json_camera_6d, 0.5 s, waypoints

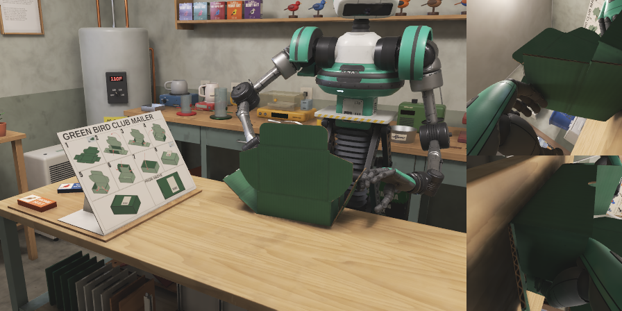R 97 138 1293, -36 76 -54, 89 11 -44, 0, tips 16 43 123, 21 55 126, 4 55 124, -12 54 121, -27 54 109. L 378 115 1142, -70 58 -42, 62 78 6, 62, tips 15 -8 125, 21 -86 125, 4 -85 125, -12 -86 121, -28 -88 109. Base. Camera 522, 0 -96 -28
{"right": {"position": [0.097, 0.138, 1.293], "rotation": [0.274, 0.638, 0.719, 0.891, 0.113, -0.439], "gripper": 0.000, "thumb": [0.016, 0.043, 0.123], "index": [0.021, 0.055, 0.126], "middle": [0.004, 0.055, 0.124], "ring": [-0.012, 0.054, 0.121], "little": [-0.027, 0.054, 0.109]}, "left": {"position": [0.378, 0.115, 1.142], "rotation": [-0.359, 0.216, 0.908, 0.620, 0.783, 0.059], "gripper": 0.062, "thumb": [0.015, -0.008, 0.125], "index": [0.021, -0.086, 0.125], "middle": [0.004, -0.085, 0.125], "ring": [-0.012, -0.086, 0.121], "little": [-0.028, -0.088, 0.109]}, "base": [0.000, 0.000, 0.000]}

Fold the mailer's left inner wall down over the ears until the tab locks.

{"right": {"position": [0.097, 0.142, 1.294], "rotation": [0.270, 0.644, 0.716, 0.891, 0.114, -0.439], "gripper": 0.000, "thumb": [0.018, 0.070, 0.109], "index": [0.019, 0.034, 0.116], "middle": [0.005, 0.047, 0.120], "ring": [-0.012, 0.051, 0.120], "little": [-0.027, 0.053, 0.108]}, "left": {"position": [0.326, 0.098, 1.158], "rotation": [-0.122, 0.169, 0.978, 0.572, 0.818, -0.070], "gripper": 0.062, "thumb": [0.015, -0.009, 0.124], "index": [0.022, -0.086, 0.125], "middle": [0.004, -0.085, 0.125], "ring": [-0.012, -0.086, 0.121], "little": [-0.028, -0.088, 0.109]}, "base": [0.000, 0.000, 0.000]}
